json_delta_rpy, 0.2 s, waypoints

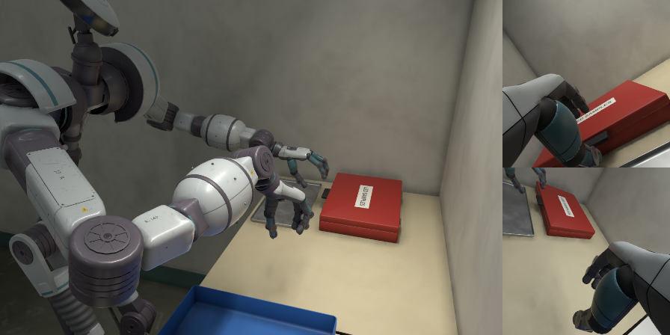R 608 83 190, 0 0 -100, 68 73 0, 54, tips 21 21 153, 30 95 155, 6 95 155. L 584 602 120, 56 0 -83, -83 -1 -56, 70, tips 21 -13 154, 30 -103 155, 6 -103 155. Base. Camera 862 -934 802, -30 87 -38, 94 33 0

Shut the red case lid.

{"right": {"position": {"x": -10.2, "y": -16.6, "z": 4.7}, "rotation": {"roll": 0.0, "pitch": 0.0, "yaw": -3.0}, "grip": 0.65, "thumb": {"thumb_x": -0.1, "thumb_y": -12.6, "thumb_z": 0.0}, "index": {"index_x": 0.0, "index_y": 12.8, "index_z": 0.0}, "middle": {"middle_x": 0.0, "middle_y": 12.9, "middle_z": 0.0}}, "left": {"position": {"x": -10.1, "y": -22.8, "z": 27.5}, "rotation": {"roll": -0.1, "pitch": 0.6, "yaw": 0.0}, "grip": 0.81, "thumb": {"thumb_x": 0.0, "thumb_y": 15.3, "thumb_z": 0.1}, "index": {"index_x": 0.0, "index_y": -14.7, "index_z": 0.1}, "middle": {"middle_x": 0.0, "middle_y": -14.5, "middle_z": 0.0}}, "base": {"forward": 0.2, "left": 0.5, "turn_left": 0.0}}
